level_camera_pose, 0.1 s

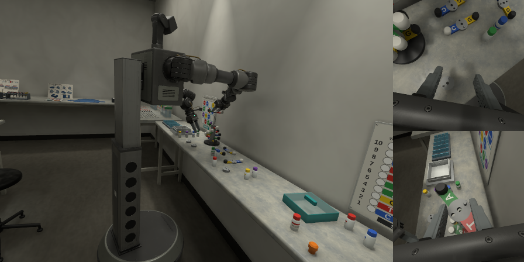R 170 191 1528, -37 64 67, 88 0 48, 40. L 36 332 1393, 47 86 -18, -37 0 -93, 58. Base. Camera 467, 2 24 97, 100 -9 0
R542548632463564567588500548040 L509583598547586482463500407058 B500500500

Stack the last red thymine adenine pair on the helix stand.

R542549632463563568587500549036
